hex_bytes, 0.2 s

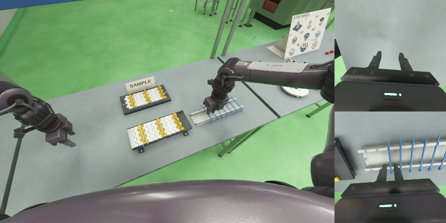R 240 604 410, 0 100 0, 93 0 36, 19. L -423 555 232, 0 100 0, -40 0 92, 50. Base. Camera 667, 0 83 56, 100 0 0

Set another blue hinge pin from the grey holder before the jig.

81C8018557E47F27E3D3C8008008008008008008C2800800800
